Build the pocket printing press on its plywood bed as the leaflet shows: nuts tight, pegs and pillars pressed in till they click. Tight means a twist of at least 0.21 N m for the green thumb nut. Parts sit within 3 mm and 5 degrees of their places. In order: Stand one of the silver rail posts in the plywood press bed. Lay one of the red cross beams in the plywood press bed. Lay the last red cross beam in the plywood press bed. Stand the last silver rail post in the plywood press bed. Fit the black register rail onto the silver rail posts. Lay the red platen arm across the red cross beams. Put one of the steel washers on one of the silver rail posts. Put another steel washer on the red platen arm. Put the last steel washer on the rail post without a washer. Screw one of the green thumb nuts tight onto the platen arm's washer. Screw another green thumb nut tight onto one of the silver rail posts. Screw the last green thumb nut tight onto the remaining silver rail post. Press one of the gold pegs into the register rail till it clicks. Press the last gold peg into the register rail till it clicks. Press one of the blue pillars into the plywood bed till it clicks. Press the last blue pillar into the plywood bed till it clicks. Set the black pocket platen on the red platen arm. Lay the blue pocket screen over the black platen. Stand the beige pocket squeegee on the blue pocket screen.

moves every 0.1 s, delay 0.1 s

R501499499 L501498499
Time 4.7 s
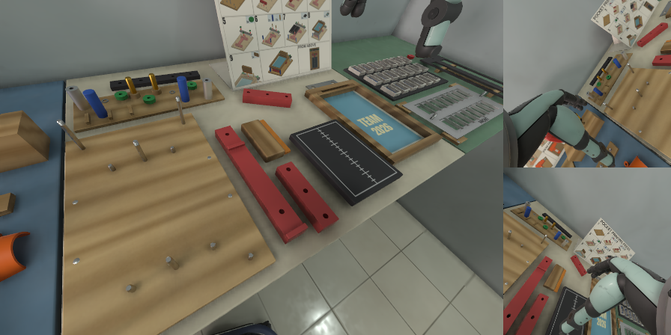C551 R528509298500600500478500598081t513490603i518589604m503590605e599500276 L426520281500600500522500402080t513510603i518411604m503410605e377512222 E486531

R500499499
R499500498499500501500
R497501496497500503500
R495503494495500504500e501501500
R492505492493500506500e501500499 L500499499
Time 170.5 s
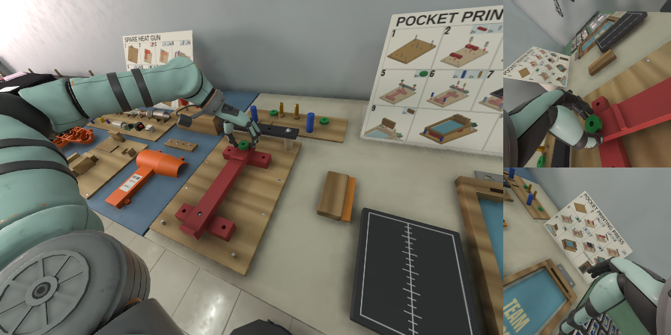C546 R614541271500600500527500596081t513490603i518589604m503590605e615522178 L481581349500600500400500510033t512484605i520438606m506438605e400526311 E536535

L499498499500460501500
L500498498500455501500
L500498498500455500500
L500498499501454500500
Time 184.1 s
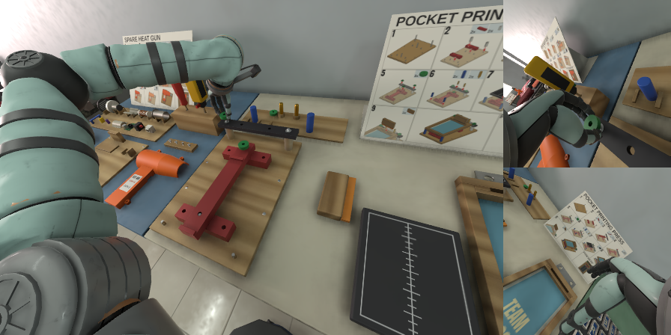C546 R614541271500600500527500596081t513490603i518589604m503590605e615522178 L467574378499600501564502423021t514479604i520445605m506444605e418519320 E536535

hold
hold
hold
L499499499499500500500
hold
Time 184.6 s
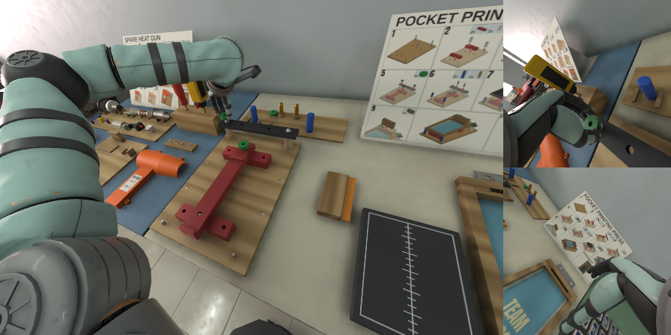C546 R614541271500600500527500596081t513490603i518589604m503590605e615522178 L467574377499600501564501423021t514479604i520445605m506444605e418519320 E536535

L500500499
L500501499
L499501499
L499501499499504499500
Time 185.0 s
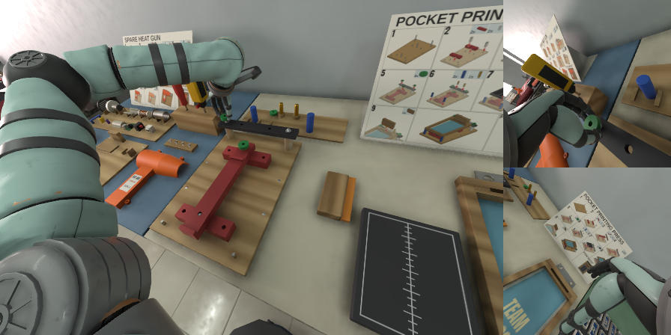C546 R614541271500600500527500596081t513490603i518589604m503590605e615522178 L467575377499600501564501423021t514479604i520445605m506444605e418519320 E536535

L499501499499523499500
L499500499499543500500
L499499499500553500500
L499499499500556499500
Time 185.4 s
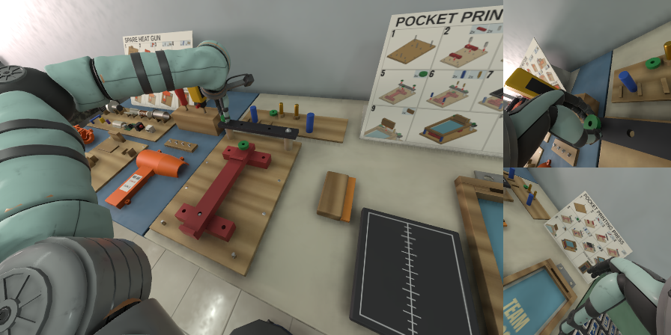C546 R614541271500600500527500596081t513490603i518589604m503590605e615522179 L467576378499600499535499406021t514478604i520445605m506444605e411522317 E536535

L499500499500556499500
L499500499500555499500
L499500499500555499500
L499499499500551498500
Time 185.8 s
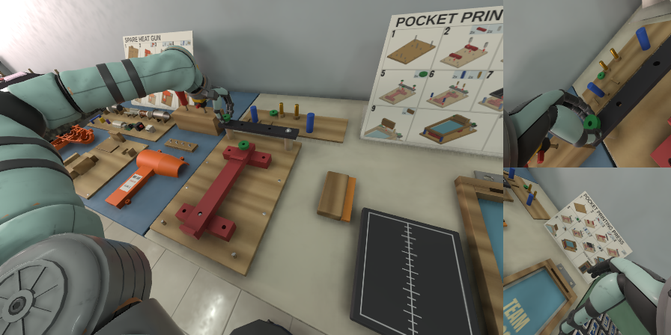C546 R614541271500600500527500596081t513490603i518589604m503590605e615522179 L467576377499600499445498416021t514478604i520444605m505444605e400525310 E536535

L500498500501532498500t499488497
hold
hold
hold
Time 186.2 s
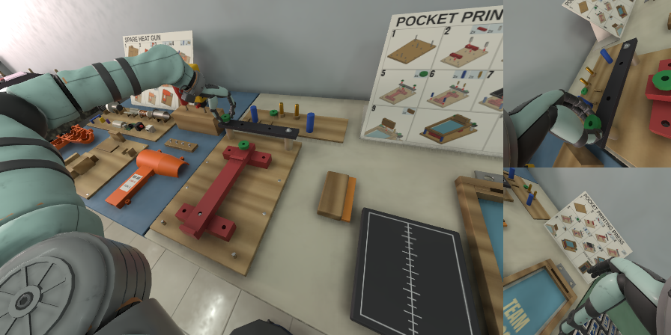C546 R614541271500600500527500596081t513490603i518589604m503590605e615522179 L467576378500600500418500443021t515479605i520445605m506444605e400525310 E536535

Lt498490498i499505499m500504499
Lt499497500i500502500m500501500
Lt500501500i500499500m500499500
Lt500501500i500499500m500499500
Lt500501500i500498500m500498500
Lt500502500i500497500m500497500
Lt500504500i500496500m500496500
hold
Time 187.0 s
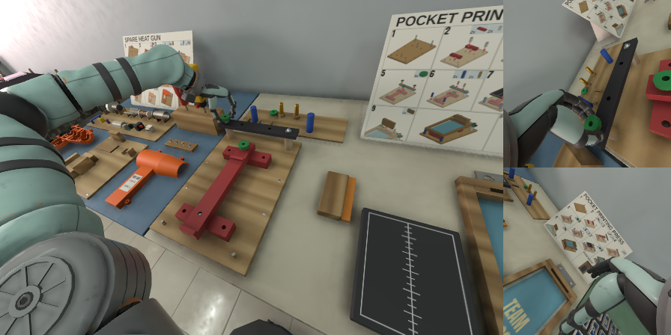C546 R614541271500600500527500596081t513490603i518589604m503590605e615522179 L467576378500600500418500443028t515482605i521442605m506441605e400525310 E536535

Lt499502500i500497500m500498500
Lt499500500
L500498500m500499500
L500498509500497500500t499499500
L502497518500494500500e515497512
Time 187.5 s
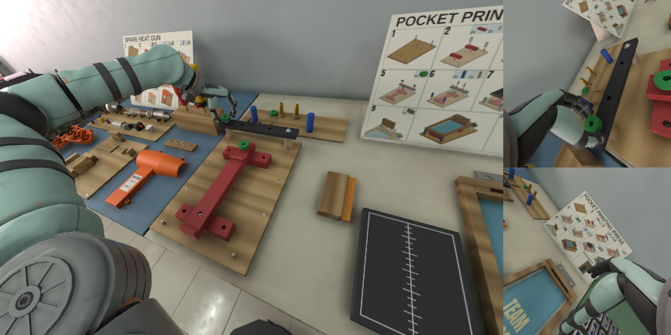C546 R614541271500600500527500596081t513490603i518589604m503590605e615522179 L467576378500600500418500442033t514484605i521438605m506438605e400525310 E536535

L508497519500493500500
L514497514500493500500t499497499
L517498504501493500500t500494499
L518497495501492500500t502494499
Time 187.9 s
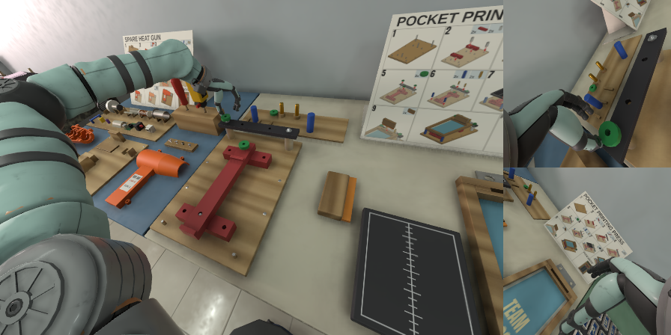C546 R614541271500600500527500596081t513490603i518589604m503590605e615522178 L471576385500600499424499434036t510487605i521438605m506438605e406524315 E536535

L513497486501492500500t505495499
L506498481500493500500t507499500
L495498480500493500500t507503501
L486499484500492500500t505506502
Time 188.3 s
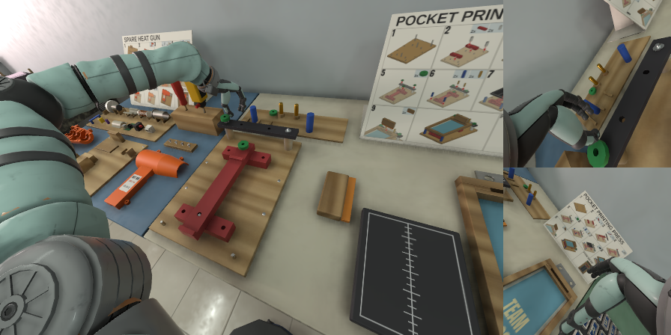C546 R614541271500600500527500596081t513490603i518589604m503590605e614522178 L475575381500600500432500427025t513476603i521438605m506438605e405523314 E536535

L480500494500492500500t502508502
L479500503500493500500t498509502
L483500512500493500500t495508501
L490500518500493500500t493505500
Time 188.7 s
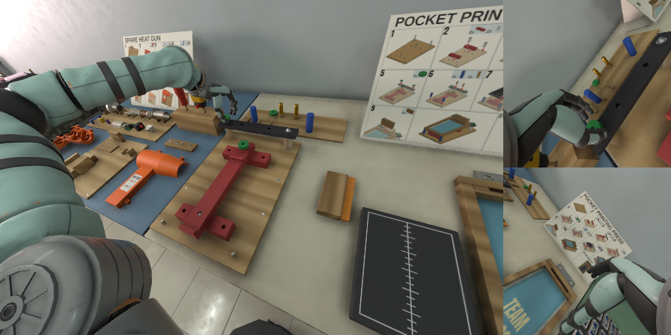C546 R614541271500600500527500596081t513490603i518589604m503590605e615522179 L469575379500600500440500420032t521483605i521438605m506438605e400524311 E536535

L500500519500493500500t492499500
L509499516500493500500t493494499
L515499507501492500500t496490499
L518498498501492500500t500489499
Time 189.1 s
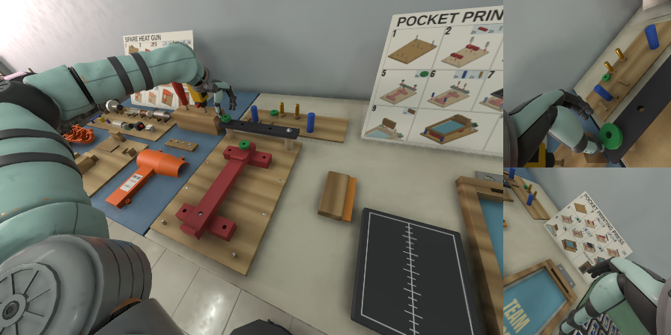C546 R614541271500600500527500596081t513490603i518589604m503590605e615522179 L469576387500600499450499413041t508491604i521438605m506438605e405524314 E536535

L515497488501493500500t504491500
L509498481501493500500t508496501
L498498479500492500500t509502502
L489499482500492500500t508508502
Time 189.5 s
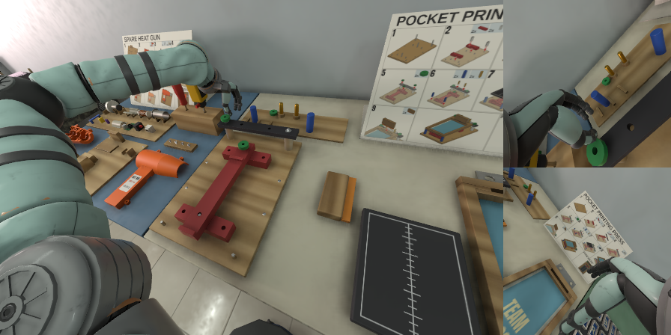C546 R614541271500600500527500596081t513490603i518589604m503590605e615522178 L473575382500600500460500409022t510473602i521438605m506438605e406523314 E536535

L481499490500493500500t503512502
L477500499500493500500t498513502
L480500509500492500500t494512502
L486500516500493500500t493506501
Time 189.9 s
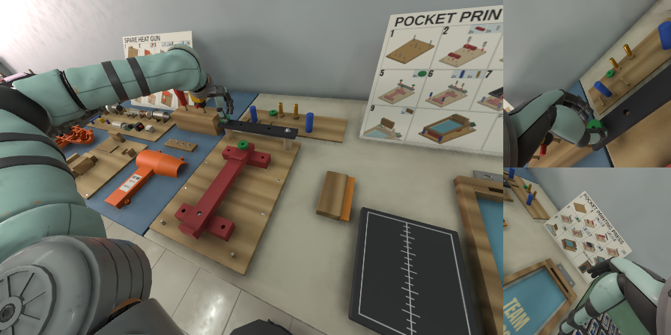C546 R614541271500600500527500596081t513490603i518589604m503590605e614522179 L467575380500600500469500405032t523483604i521438605m506438605e401524311 E536535

L497500519500493500500t492499500
L507500517500493500500t492494499e519494513
L514499510500493500500t495489499
L518498501501492500500t501488499
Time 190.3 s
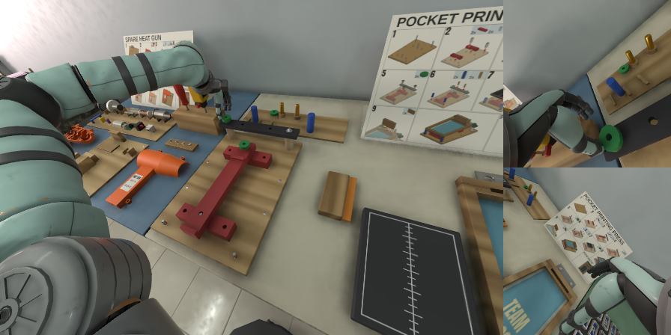C546 R614541271500600500527500596081t513490603i518589604m503590605e615522179 L467576387500600499480499402042t507493604i521438605m506438605e406523314 E536535

L516498490501492500500t506490500
L512498482501492500500t511495501
L503498479501493500500t511503502
L492499479500493500500t509510503
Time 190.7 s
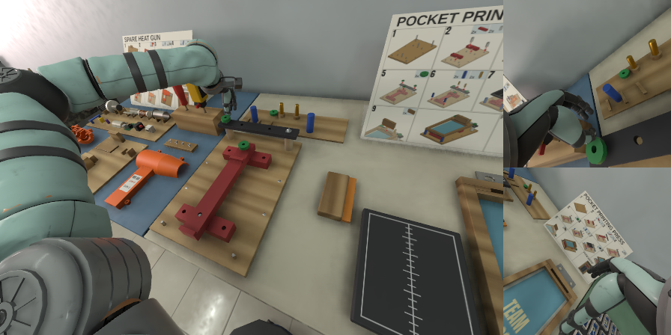C546 R614541271500600500527500596081t513490603i518589604m503590605e615522178 L471576383499600500491500400020t510471602i521438605m506438605e409521316 E536535

L483499486500492499500t503514503
L478499495500492500500t497515503
L478500506500493500500t494513501
L483500514500493500500t490506500
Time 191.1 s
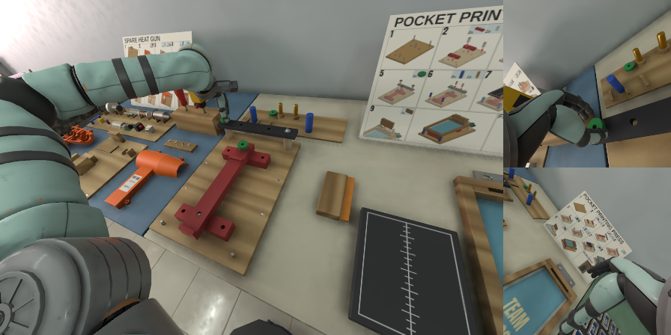C546 R614541271500600500527500596081t513490603i518589604m503590605e614522179 L466576380500600500501500400033t523484605i521438605m506438605e404522313 E536535

L494500518500493500500t492499500
L504500518500493500500t493493500
L512499511500492500500t498489500
L518498503501492500500t503487500
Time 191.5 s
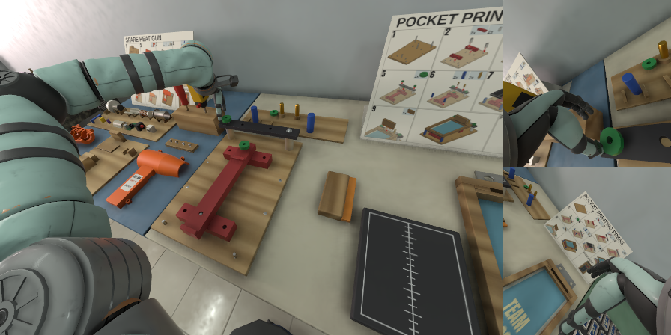C546 R614541271500600500527500596081t513490603i518589604m503590605e615522179 L463576386500600499512499401045t508495604i521438605m506438605e408522316 E536535

L518498493501493500500t509489500
L515498485501492500500t514494501
L507498479501492500500t514504502
L497499478500492500500t510511502
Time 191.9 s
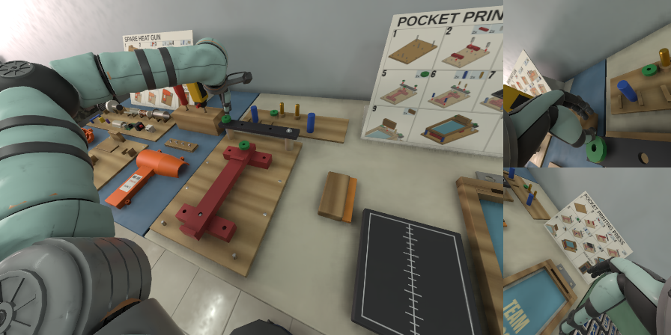C546 R614541271500600500527500596081t513490603i518589604m503590605e615522178 L469576385500600500523500403020t508471602i521438605m506438605e414521318 E536535

L486499482500492500500t505517503
L478499490500493500500t498518503
L477499502500493500500t496514502
L481500511499493500500t492506501
